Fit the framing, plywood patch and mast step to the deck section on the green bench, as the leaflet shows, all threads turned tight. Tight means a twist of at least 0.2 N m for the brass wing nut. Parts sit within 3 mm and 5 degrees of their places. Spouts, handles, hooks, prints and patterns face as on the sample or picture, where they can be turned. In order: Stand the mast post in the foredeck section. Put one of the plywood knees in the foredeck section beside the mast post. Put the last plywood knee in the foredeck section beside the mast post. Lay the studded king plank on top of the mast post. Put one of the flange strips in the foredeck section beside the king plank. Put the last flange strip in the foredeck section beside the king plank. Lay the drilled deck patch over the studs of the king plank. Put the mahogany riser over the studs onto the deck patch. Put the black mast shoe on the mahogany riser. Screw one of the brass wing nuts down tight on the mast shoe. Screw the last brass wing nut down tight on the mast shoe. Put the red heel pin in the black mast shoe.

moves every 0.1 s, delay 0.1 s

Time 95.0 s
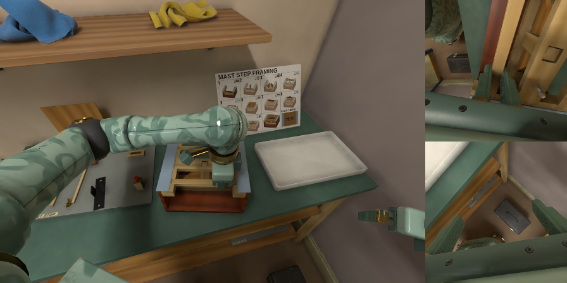C546 R606616295512591540595501469110e629579208 L508617321500600499500501600014e436572321 E520546

hold
L499499500
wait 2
L500498500
L500496500
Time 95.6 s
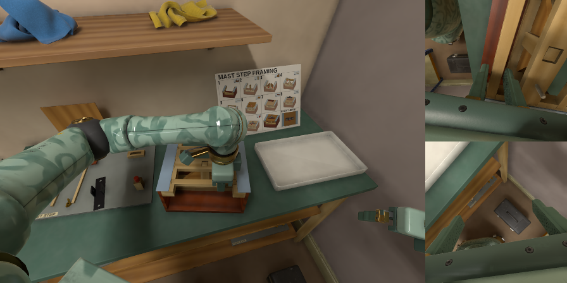C546 R606616295512591540595501469110e629579208 L507617321500600499500501600024e436572321 E520546

L500492499
L499489500501499499500
L498485502502497498500
L496482505504494496495
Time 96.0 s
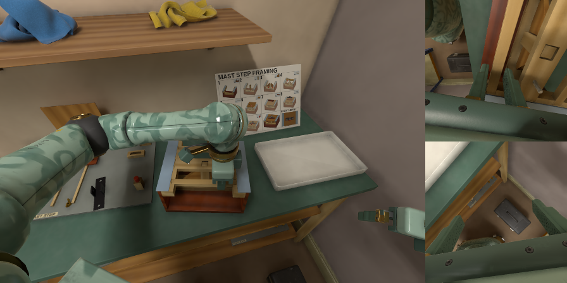C546 R606616295512591540595501469110e628579208 L507614321501600501499499600024e435569322 E520546

L492481510506491493500
L488480515507489490500
L483482520509487489500
L480484523510485488500e465504488
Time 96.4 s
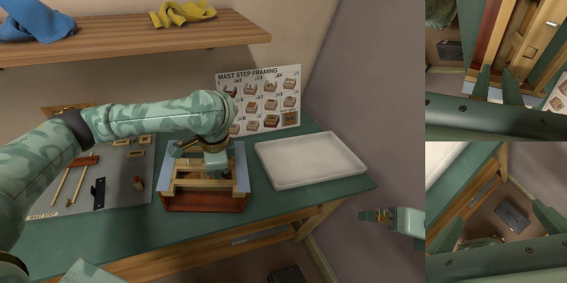C546 R606616295512591540595501469110e629579208 L502605328513598513481489598019e424566321 E520546

L478486525510485488500
L476487527510485488500
L474487528510485488500
L473488528510485488500
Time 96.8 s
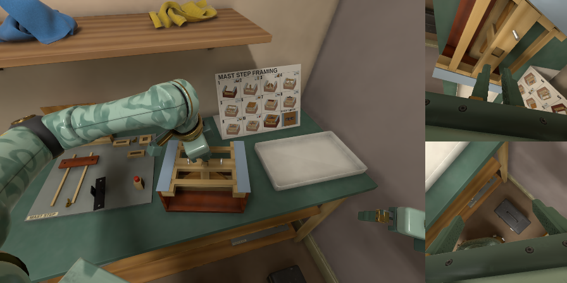C546 R606616295512591540595501469110e629579208 L492599339525591532457481588019e408567313 E520546

L473488528510485488500
L473488528511484488500
L473488527511484488500
L473488527510485488500
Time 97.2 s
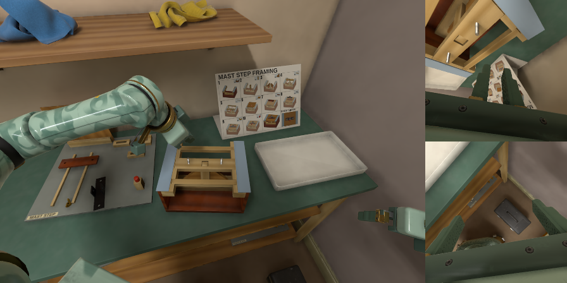C546 R606616295512591540595501469110e629579208 L482595350530581550436478574019e395565304 E520546

L472488527510485488500
L472488527511485488500
L473488526511485488500
L474488525510485488500
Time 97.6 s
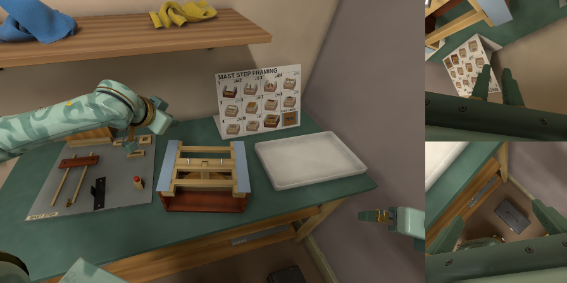C546 R606616295512591540595501469110e629579208 L468589363529565570416482551019e386561296 E520546

L475488524510485488500
L476489522510485488500
L480491517509487489500
L485493513508489491500
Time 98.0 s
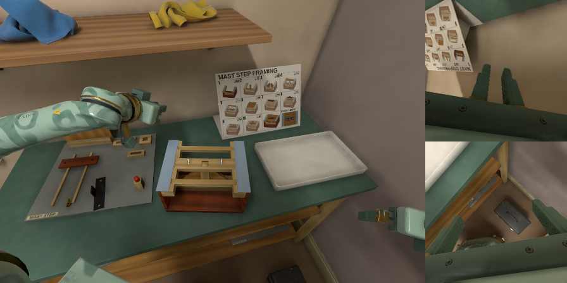C546 R606616295512591540595501469110e629579208 L458585372522549584405493530019e382560291 E520546

L490495509506491494500
L495497505503494496500
L498499502502497498500
L499499500
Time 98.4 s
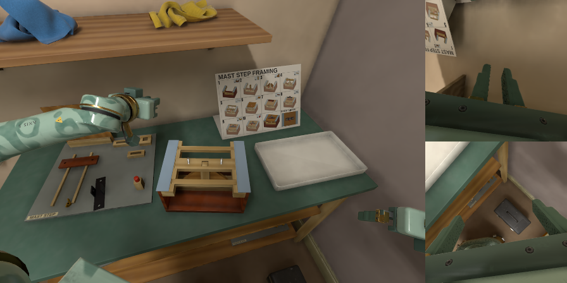C546 R606616295512591540595501469110e629579208 L455583375517543589402498520019e382561291 E520546

hold
hold
R500500500 L500501500
R500506500e506494501 L500506500e502513499
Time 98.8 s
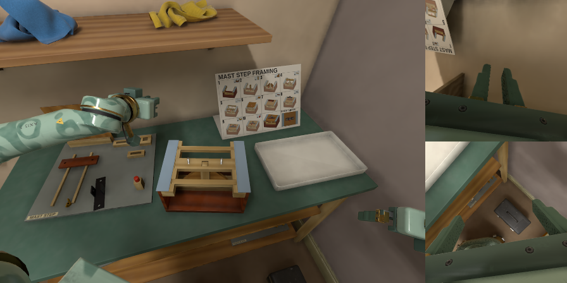C546 R606616295512591540595501469110e629579208 L455584375517542589402497520019e382561291 E520546

R500514500e512493502 L500515500499500500500e503529498
R500520500e513499503 L501522500e504540497
R500520500e511504503 L500521501e505542497
R500515499e508503502 L500515500e506539495
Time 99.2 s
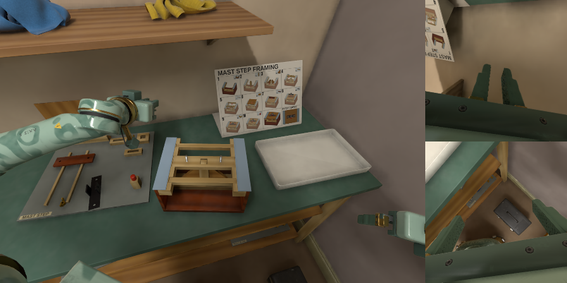C546 R605616291512591539595501468110e632569206 L454584372517543588402498520019e383568286 E520546

R500507499e505498501 L499506498501500500500e508533494
Le506521494
hold
hold
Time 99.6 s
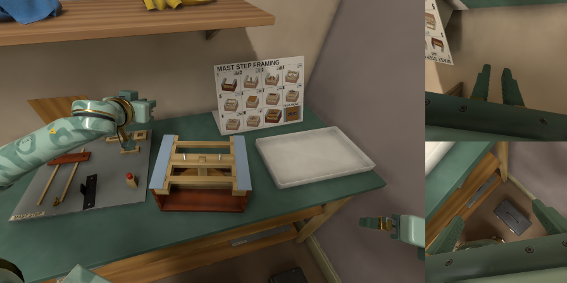C546 R605615291512591540595501469110e633568206 L454583371517542589402497520019e385576283 E520546

R500500500 L498500501500497500500
L495499501500494500500
L489499502500489500500
L483498504500485500500
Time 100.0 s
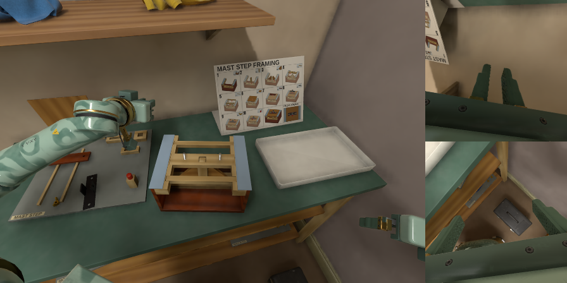C546 R605615291512591540595501469110e633568206 L451583371509543590401497512019e387579284 E520546

L476497506500481500500
L470496508500478500500
L465496508500476500500
L463496508500475500500
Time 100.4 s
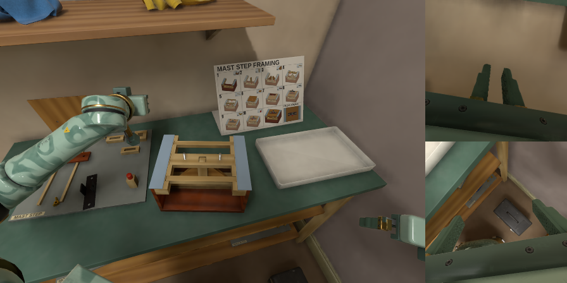C546 R605615291512591540595501469110e633568206 L439581374482543589402497481019e395586287 E520546

L462496508500475500500e520512509
L461496508501475500500
L460495508501475500500
L460496507500476500500
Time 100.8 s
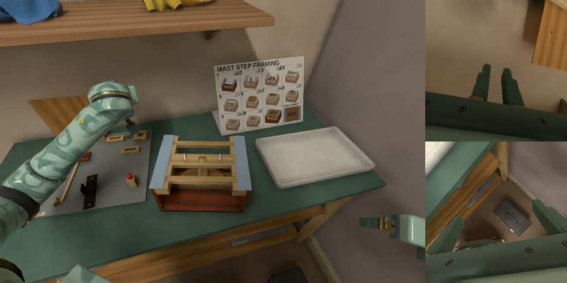C546 R605616291512591540595501469110e633568206 L422580378451542576415498447019e404591291 E520546

L460495507500476500500e519502515
L461495506500475500500e518499517
L461496506500475500500
L461496506500476500500
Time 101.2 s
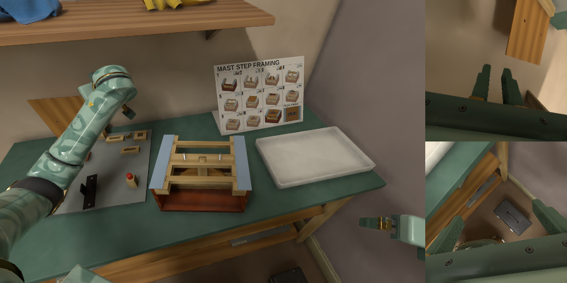C546 R605615291512591540595501469110e633568206 L405578381427543554439498420019e412591298 E520546

L462496505500476500500
L463496504500476500500
L465497504500476500500
L467499504500476501500e512477523
